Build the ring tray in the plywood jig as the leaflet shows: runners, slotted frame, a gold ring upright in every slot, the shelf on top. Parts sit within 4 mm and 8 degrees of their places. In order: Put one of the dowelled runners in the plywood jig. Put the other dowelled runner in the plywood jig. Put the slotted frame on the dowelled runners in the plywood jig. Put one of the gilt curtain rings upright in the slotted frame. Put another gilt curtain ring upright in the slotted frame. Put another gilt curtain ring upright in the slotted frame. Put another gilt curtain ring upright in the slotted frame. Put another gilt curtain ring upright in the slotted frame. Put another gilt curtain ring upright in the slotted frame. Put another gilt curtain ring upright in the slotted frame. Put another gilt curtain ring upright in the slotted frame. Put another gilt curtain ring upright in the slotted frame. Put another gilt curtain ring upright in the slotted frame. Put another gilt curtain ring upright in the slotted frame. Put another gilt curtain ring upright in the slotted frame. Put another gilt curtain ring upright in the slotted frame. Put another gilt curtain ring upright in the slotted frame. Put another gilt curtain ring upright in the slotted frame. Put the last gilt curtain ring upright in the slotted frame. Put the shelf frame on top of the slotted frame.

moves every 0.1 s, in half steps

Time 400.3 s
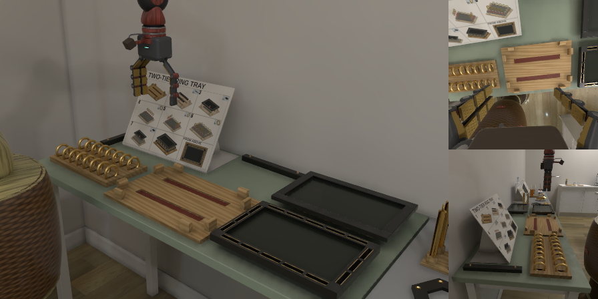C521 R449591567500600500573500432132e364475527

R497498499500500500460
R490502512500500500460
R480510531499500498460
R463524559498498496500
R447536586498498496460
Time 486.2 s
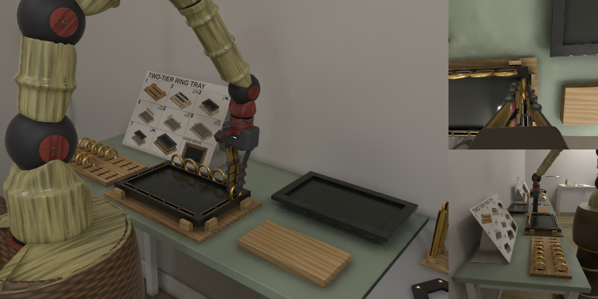C521 R506644542496600503577506436010e456496494

hold
hold
hold
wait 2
R499472498
R494448501
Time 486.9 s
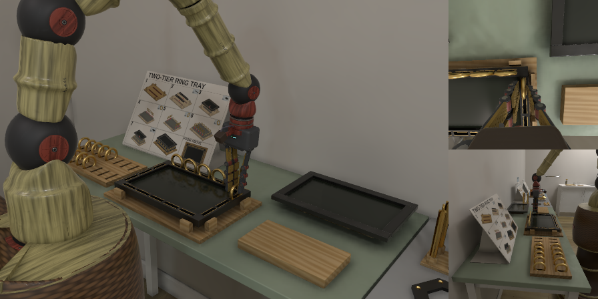C521 R506642542495600503577506436019e456495493

R470438520
R440450540500498500505
R415470562
R401488573498500501500
R392500578
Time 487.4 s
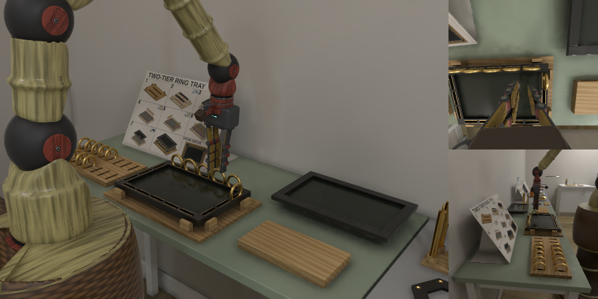C521 R491632554496600503577505437024e444490494

R392500578
R392498578
R393498577
R393498575
R393500575
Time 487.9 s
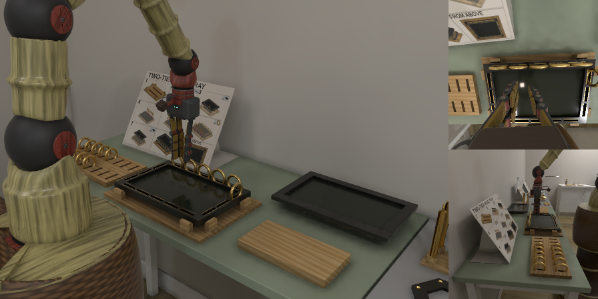C521 R463633574497600502577504437024e433491504

R392500578
R392500578
R394498579
R393498577504500503500
R393500577
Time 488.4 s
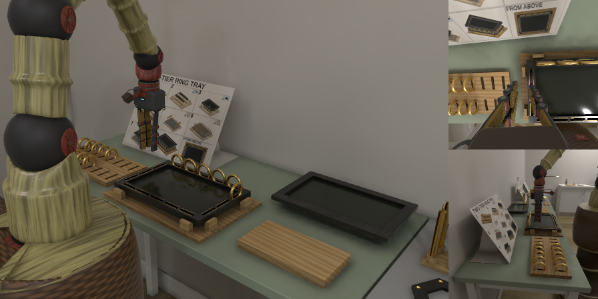C521 R436634594497600502577504437024e423495515

R393500577
R393500577
R393498577
R395504576
R405512569
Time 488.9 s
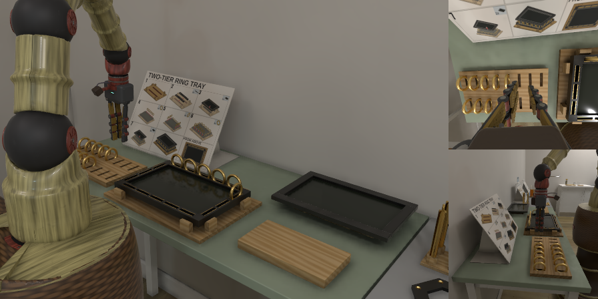C521 R408634614497600503577504437024e411502527

R436528546
R470538520
R495526503
hold
hold
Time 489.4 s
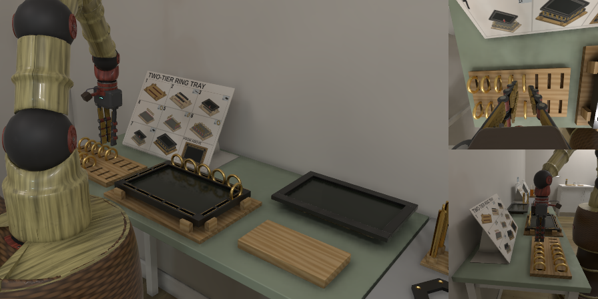C521 R399641621496600503577505437024e407508534

hold
R499512498
R500526500
R499534498
R499530498500500500492
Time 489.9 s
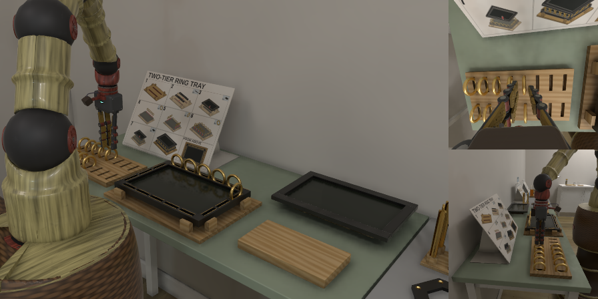C521 R399646621496600503577505437024e407511536

R500526496
R500520496
R501510497
hold
hold
